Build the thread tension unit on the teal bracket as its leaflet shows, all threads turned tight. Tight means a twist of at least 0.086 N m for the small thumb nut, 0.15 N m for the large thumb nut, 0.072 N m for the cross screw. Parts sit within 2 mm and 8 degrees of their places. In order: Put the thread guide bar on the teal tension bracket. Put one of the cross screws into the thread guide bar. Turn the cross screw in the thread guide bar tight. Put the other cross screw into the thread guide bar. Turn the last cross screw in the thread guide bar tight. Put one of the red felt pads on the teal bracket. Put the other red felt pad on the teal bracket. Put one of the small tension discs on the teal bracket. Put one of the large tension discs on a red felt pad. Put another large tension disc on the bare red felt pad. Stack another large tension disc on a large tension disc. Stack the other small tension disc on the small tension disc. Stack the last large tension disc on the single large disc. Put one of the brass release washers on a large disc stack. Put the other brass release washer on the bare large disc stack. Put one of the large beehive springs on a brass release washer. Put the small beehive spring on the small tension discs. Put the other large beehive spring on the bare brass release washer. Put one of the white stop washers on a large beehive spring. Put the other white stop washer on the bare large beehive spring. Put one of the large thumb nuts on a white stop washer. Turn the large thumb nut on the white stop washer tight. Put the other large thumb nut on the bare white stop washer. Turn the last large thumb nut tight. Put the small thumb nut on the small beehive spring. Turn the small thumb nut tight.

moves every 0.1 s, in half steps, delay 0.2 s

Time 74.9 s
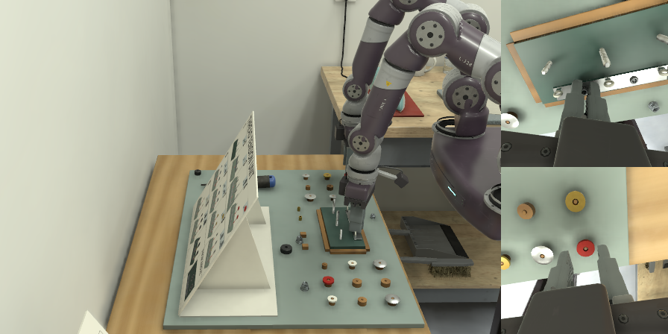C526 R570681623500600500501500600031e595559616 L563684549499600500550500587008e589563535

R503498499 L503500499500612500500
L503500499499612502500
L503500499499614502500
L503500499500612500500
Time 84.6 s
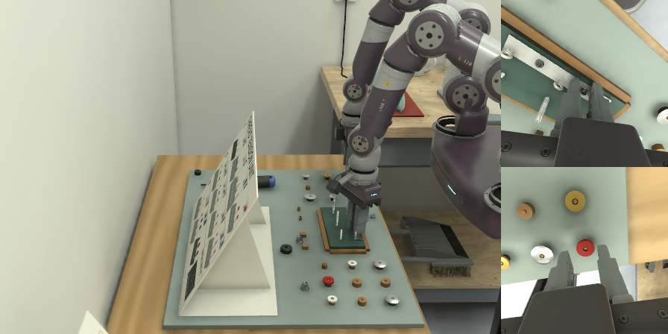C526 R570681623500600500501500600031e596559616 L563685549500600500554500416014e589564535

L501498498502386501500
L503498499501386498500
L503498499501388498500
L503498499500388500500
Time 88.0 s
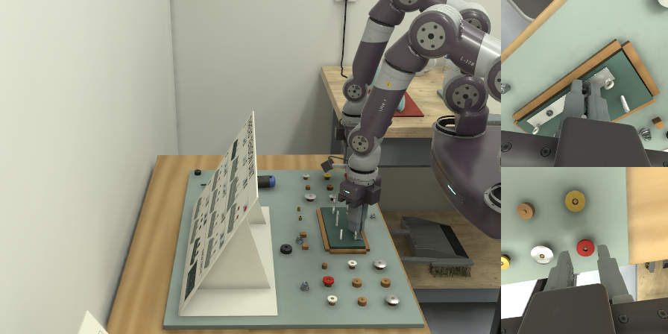C526 R570681623500600500501500600031e596559616 L563684549500600500419500441008e589564534

L501498498499612502500
L501498498499612502500
L501498498497612501500
L501498498498614499500
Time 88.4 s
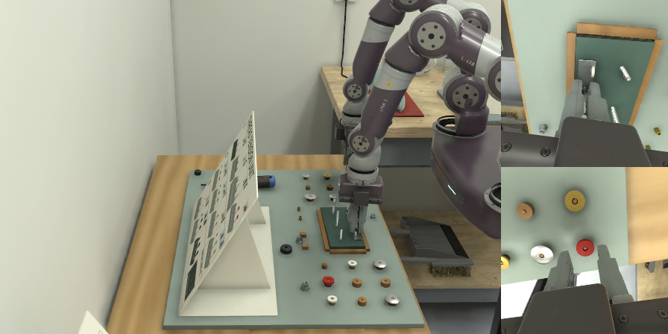C526 R570681623500600500501500600031e596559616 L563684549500600500405500530008e589564534

L501498498500614500500
L501498498500612500500
L501498498499612502500
L501498498499614502500
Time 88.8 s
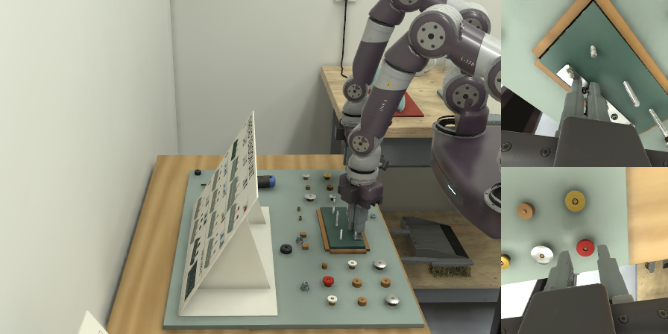C526 R570681623500600500501500600031e596559616 L563684549500600501449500586008e589564534

L501498498499612502500
L500498500497612501500
L500498500497612501500
L500498500500614500500
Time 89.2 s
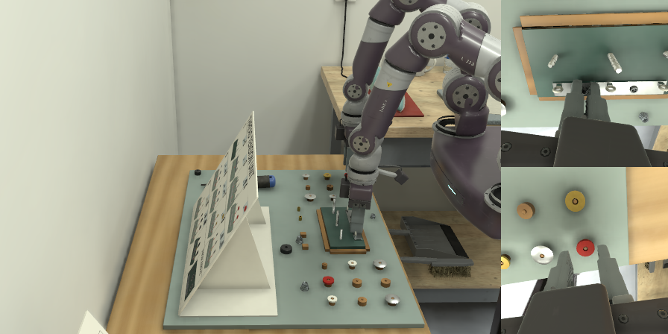C526 R570681623500600500501500600031e596559616 L563684549500600500530500596008e589564534

L500498500500614500500
L500498500499612502500
L500498500499612502500
L500498500499612502500
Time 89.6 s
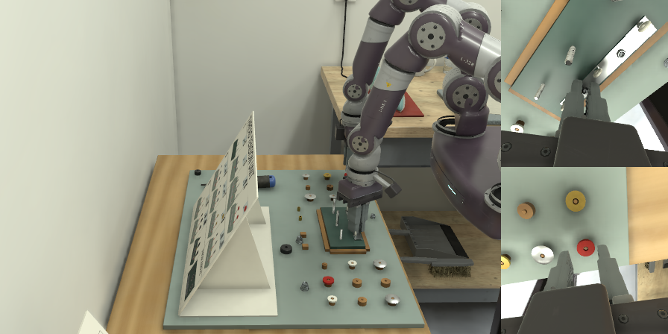C526 R570681623500600500501500600031e596559616 L563684549500600500591500541008e589564534

L502498501499614502500
L502498501500614500500
L502498501500614500500
L503498499500612500500
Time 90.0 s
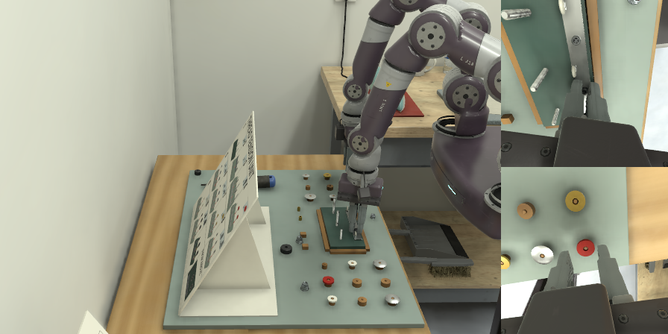C526 R570681623500600500501500600031e596559616 L563685549500600500592500460008e589564535

L503498499499612502500
L503498499499614502500
L503498499500614500500
L503498499500604500510
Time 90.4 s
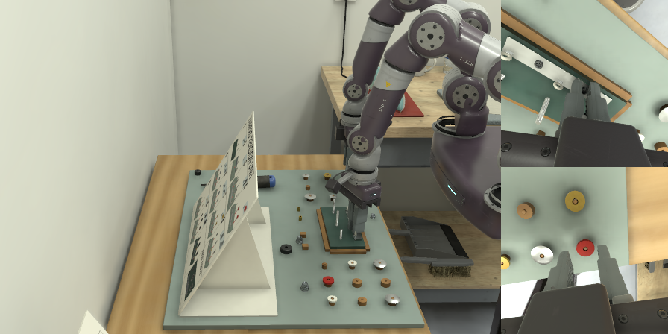C526 R570681623500600500501500600031e596559616 L563685549500600500532500405008e589564535

L503498499500566500506
L503498499500524500500
L501500498500504500500
hold
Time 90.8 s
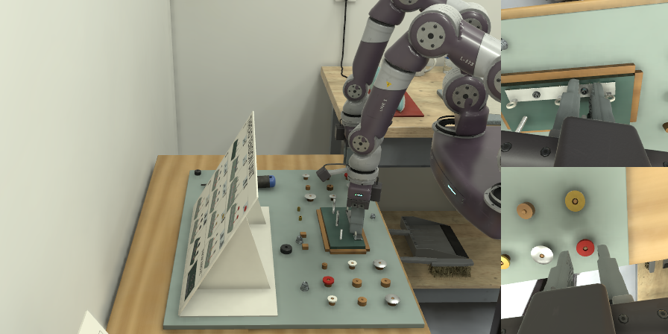C526 R570681623500600500501500600031e596559616 L563684549500600500472500404014e589564535

L501498498
hold
hold
hold
L501500498500454500500
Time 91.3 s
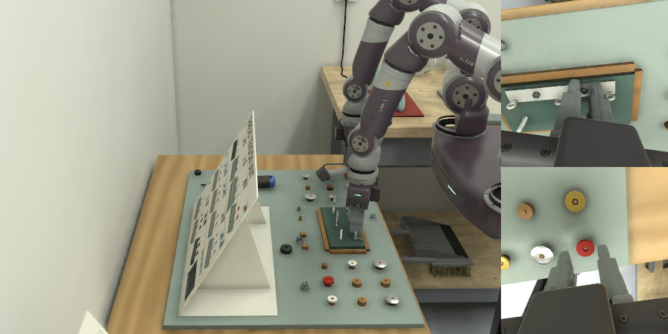C526 R570681623500600500501500600031e596559616 L563684549500600500472500404014e589564535

L501500498500408500500
L503498499502388501500
L503498499502386501500
L503498499500386500500
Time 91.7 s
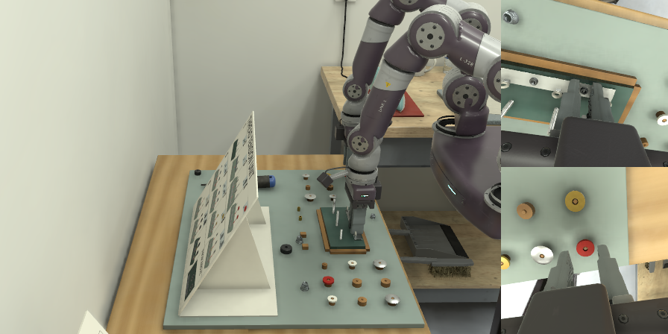C526 R570681623500600500501500600031e596559616 L563685549500600500514500401014e589564535

L501498498501388498500
L501498498502388501500
L503498499502386501500
L503498499500388500500
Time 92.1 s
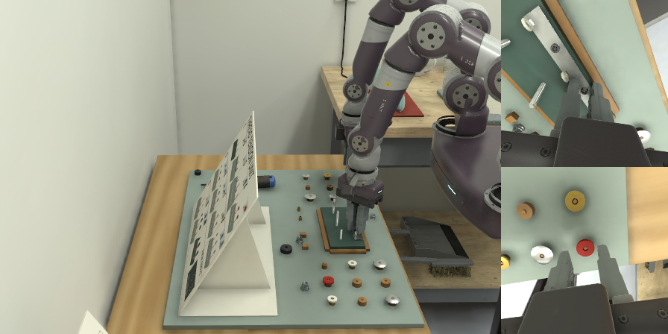C526 R570681623500600500501500600031e596559616 L563684549500600500583500445014e589564534

L503498499501388498500
L503500499503386499500
L501500498502386501500
L501498498500388500500
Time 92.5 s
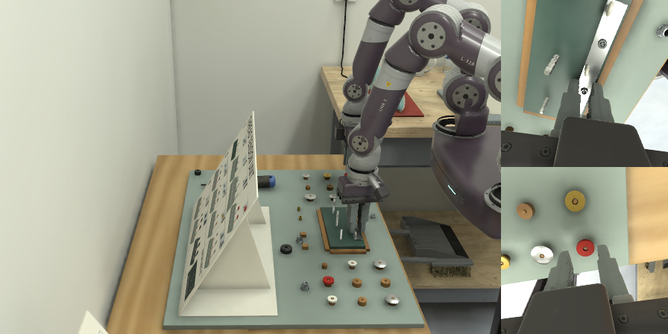C526 R570681623500600500501500600031e596559616 L563684549500600500597500525014e589564534

L503498499500388500500
L503498499503386499500
L501498498503386499500
L501498498502386501500
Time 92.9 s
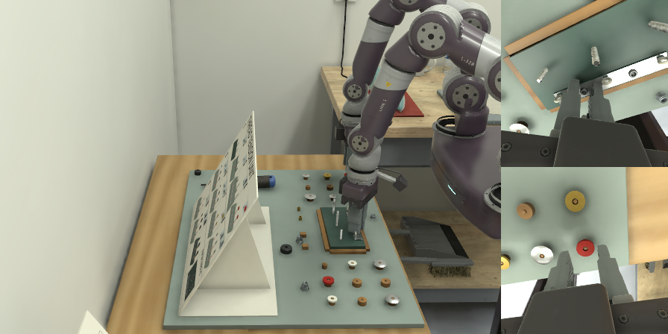C526 R570681623500600500501500600031e596559616 L563685549500600500547501588014e589564535

L503498499500388500500
L503498499500388500500
L501498498502386501500
L501498498502388501500
